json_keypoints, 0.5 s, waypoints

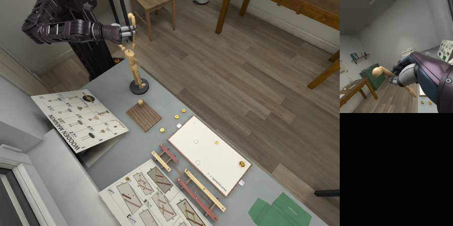R 670 -269 1172, 49 83 -27, 87 -42 27, 8, tips 12 26 105, 20 46 106, 6 48 105, -9 36 47, -19 35 43. Base. Camera 1084 -729 1606, -23 40 -89, 89 46 -2
{"arm": {"points": [611.8, -368.7, 1204.9, 658.2, -263.3, 1168.4, 682.6, -275.2, 1175.9], "thumb": [12.4, 26.1, 105.4], "index": [20.2, 46.0, 105.7], "middle": [5.6, 47.8, 105.2], "ring": [-8.9, 36.3, 46.6], "little": [-18.5, 35.5, 42.5]}, "base": [0.0, 0.0, 0.000]}

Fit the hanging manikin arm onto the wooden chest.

{"arm": {"points": [612.0, -392.4, 1006.1, 674.9, -290.0, 1013.7, 690.6, -301.8, 1017.5], "thumb": [13.6, 36.5, 102.9], "index": [18.3, 39.3, 102.9], "middle": [5.2, 43.3, 103.3], "ring": [-9.1, 36.4, 46.3], "little": [-18.2, 35.5, 42.6]}, "base": [0.0, -0.1, 0.000]}
